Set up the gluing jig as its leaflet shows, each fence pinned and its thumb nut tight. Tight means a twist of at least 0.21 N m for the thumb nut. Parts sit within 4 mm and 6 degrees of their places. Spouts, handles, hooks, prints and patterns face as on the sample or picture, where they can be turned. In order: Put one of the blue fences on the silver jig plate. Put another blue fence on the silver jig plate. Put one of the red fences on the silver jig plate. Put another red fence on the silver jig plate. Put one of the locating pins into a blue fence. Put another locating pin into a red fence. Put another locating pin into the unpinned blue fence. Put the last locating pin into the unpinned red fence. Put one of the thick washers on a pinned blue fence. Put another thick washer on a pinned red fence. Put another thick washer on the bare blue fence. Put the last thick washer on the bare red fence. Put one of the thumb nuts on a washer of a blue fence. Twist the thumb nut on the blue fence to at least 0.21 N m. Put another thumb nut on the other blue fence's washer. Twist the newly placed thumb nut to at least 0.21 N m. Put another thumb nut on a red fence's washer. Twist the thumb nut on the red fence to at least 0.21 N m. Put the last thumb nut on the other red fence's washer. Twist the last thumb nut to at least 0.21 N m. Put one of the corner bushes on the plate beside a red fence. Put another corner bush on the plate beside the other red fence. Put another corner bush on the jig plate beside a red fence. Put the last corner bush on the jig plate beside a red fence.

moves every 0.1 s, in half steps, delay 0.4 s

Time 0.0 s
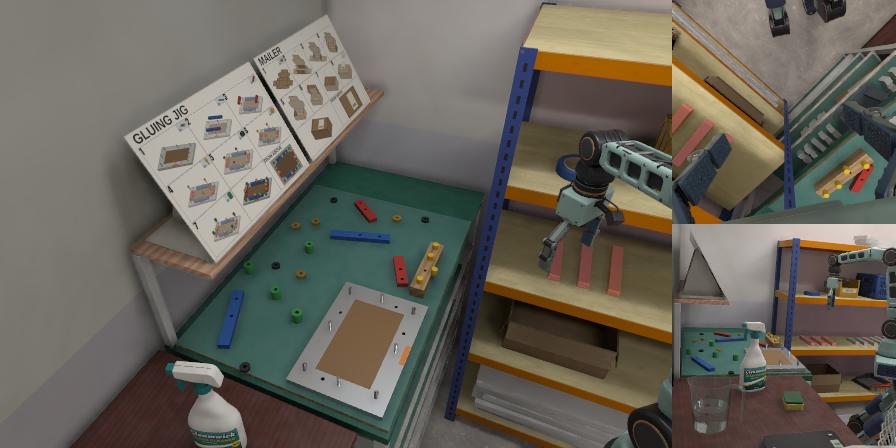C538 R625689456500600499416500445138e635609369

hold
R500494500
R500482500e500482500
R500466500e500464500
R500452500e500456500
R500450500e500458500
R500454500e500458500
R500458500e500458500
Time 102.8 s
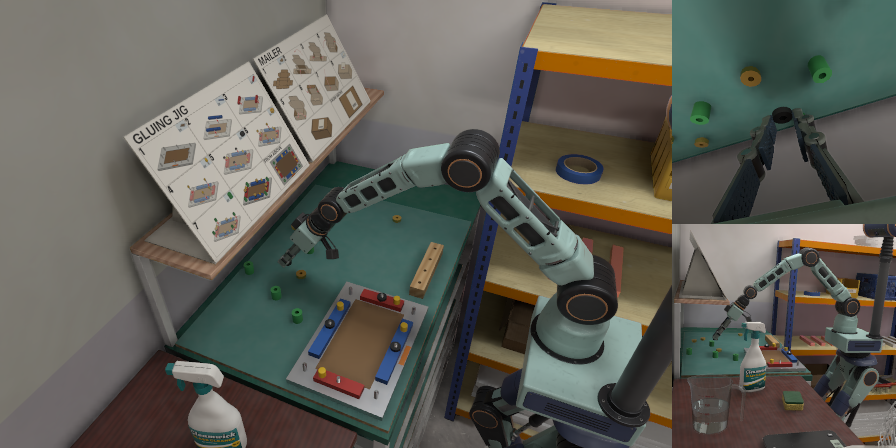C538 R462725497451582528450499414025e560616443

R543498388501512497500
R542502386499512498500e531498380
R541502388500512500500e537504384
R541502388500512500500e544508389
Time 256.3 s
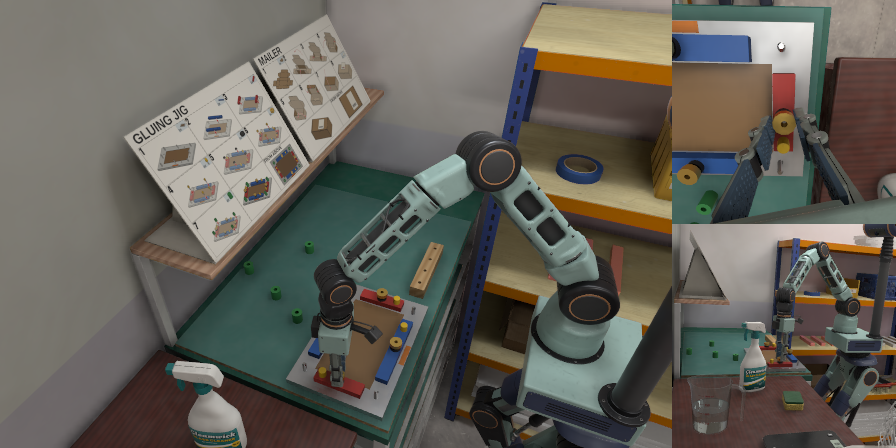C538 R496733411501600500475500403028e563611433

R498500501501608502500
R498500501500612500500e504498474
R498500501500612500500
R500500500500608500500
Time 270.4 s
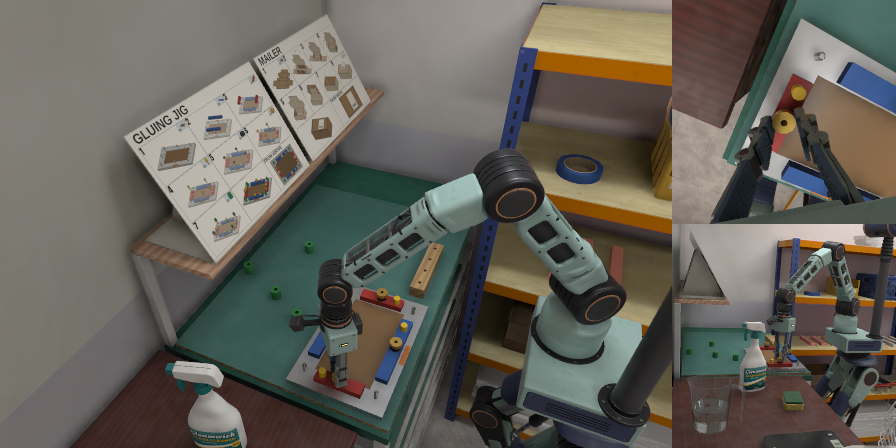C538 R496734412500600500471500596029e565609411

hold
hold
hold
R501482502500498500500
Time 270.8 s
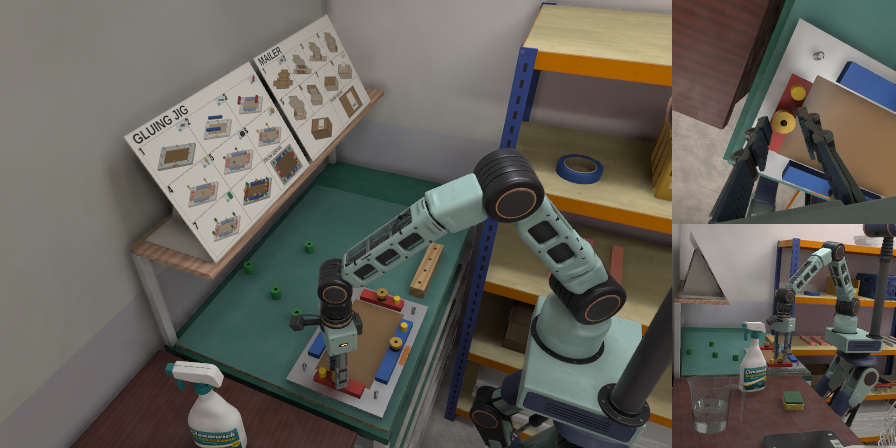C538 R496734412500600500473500596043e565609411

R497466508
R481468537500490504500
R465480570499482507500
R454494590496478511500
R450504596496476511500
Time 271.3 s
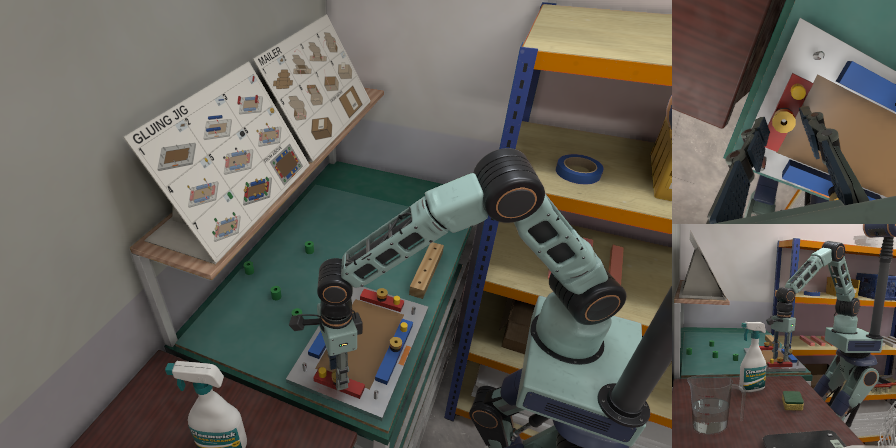C538 R496732412500600500472500596044e566609411

R450508600496476511500
R450508600494476511500
R452508599494476511500
R451508598495476509500
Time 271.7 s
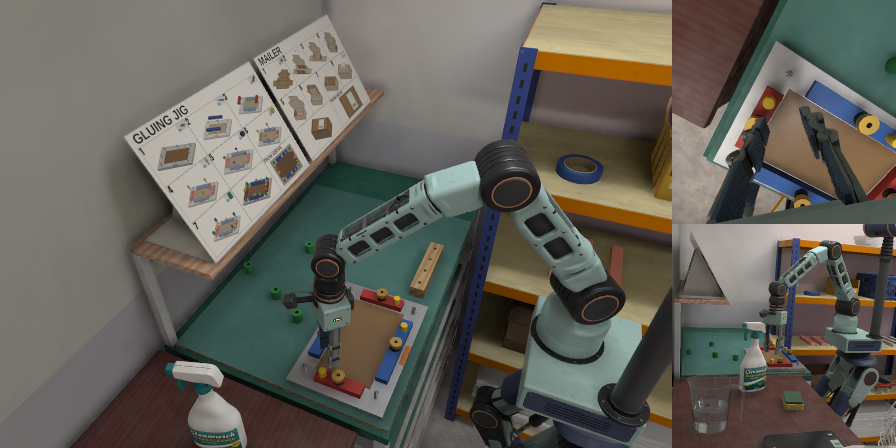C538 R489728424495600498461500592044e565608418

R454510590495478509500
R461512576495480509500
R472514556497486508500
R483516531498492505500
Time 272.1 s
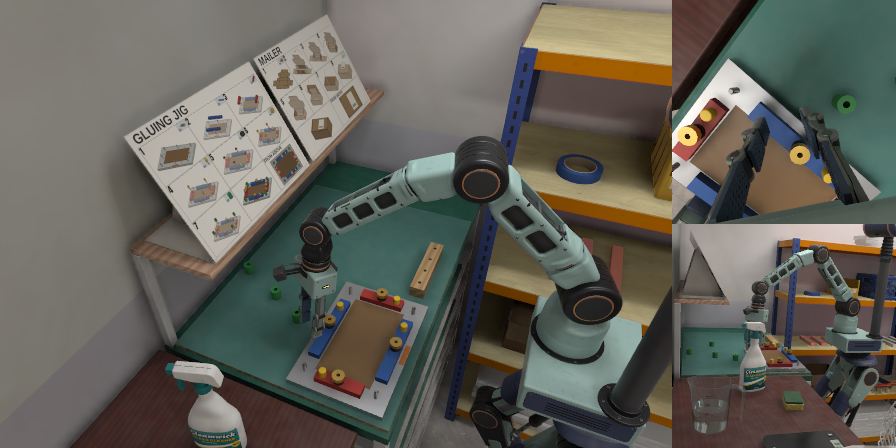C538 R478729446489599492445500584044e559615432

R494510511
hold
hold
R500500500
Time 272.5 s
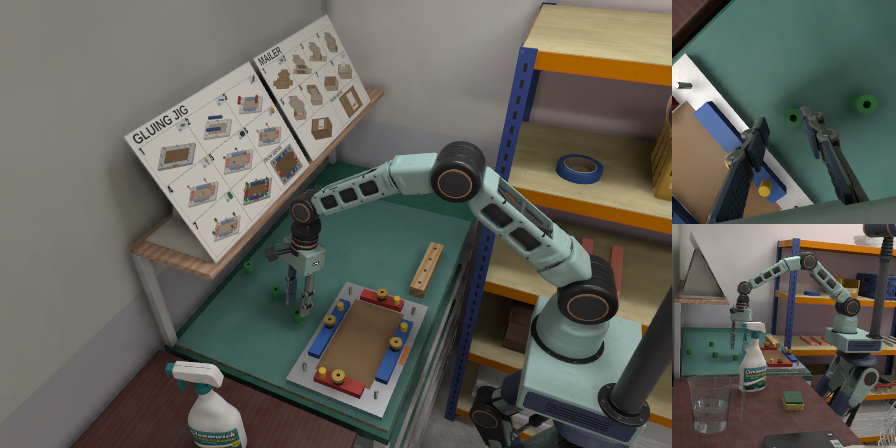C538 R469732463485598487434500575044e554624445

R500504500
R497516499
R497530497
R496534495
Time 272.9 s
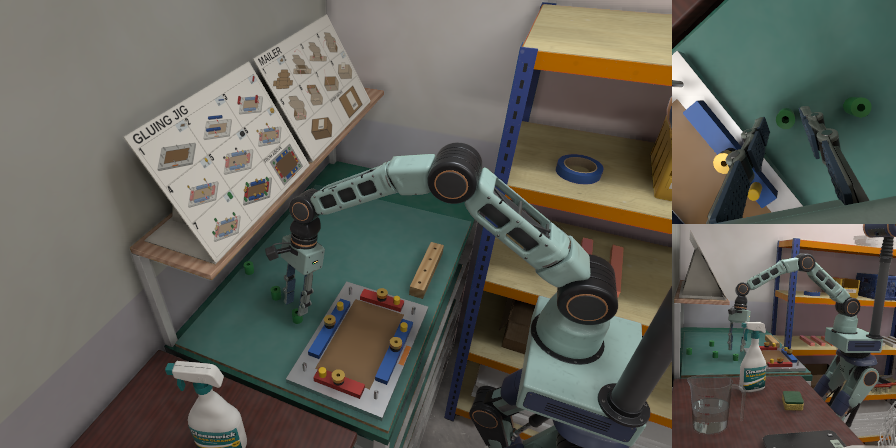C538 R469733464484598486432500574044e554625446

R498528496e492512508
R499516498e497508508
hold
hold
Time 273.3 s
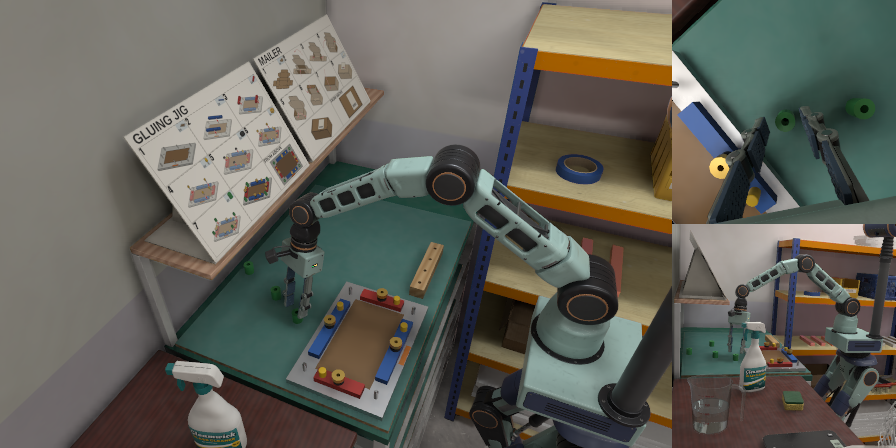C538 R468737464484598486432500574044e552627447

hold
R500500500500500500460
R500500500500500500460
R500500500500500500460
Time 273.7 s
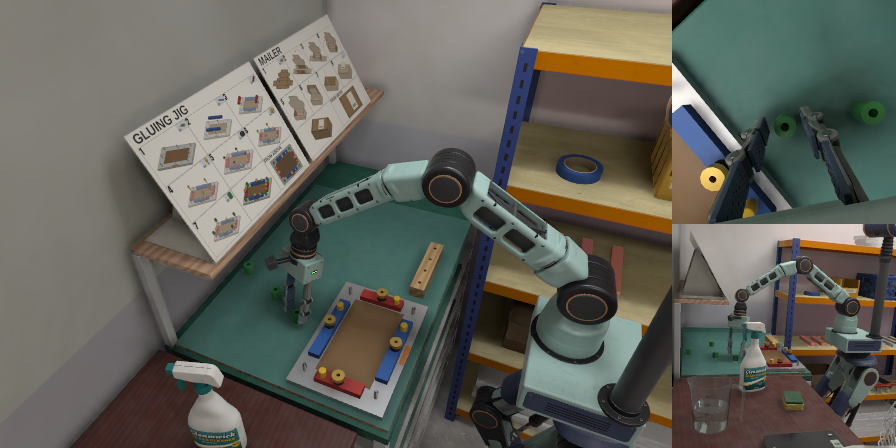C538 R468741464484598486432500574044e551629448

R500500500500500500462
hold
hold
hold
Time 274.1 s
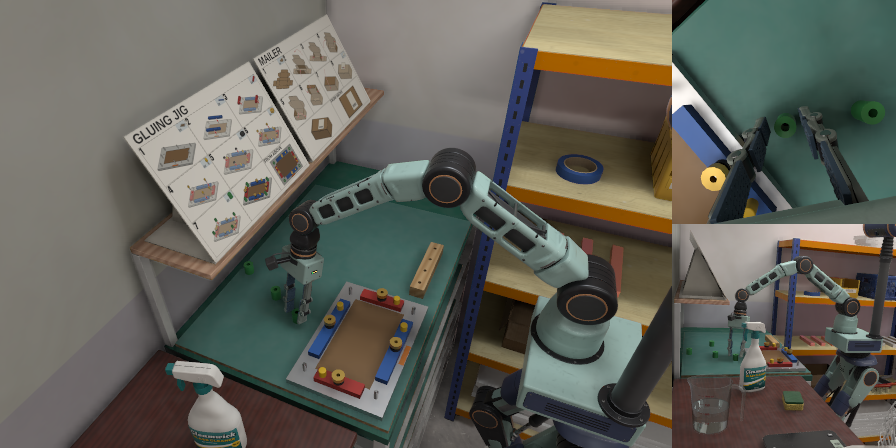C538 R468740463484598486432500574038e551629448

hold
R504484489
R508466473
R511458441
R516464410
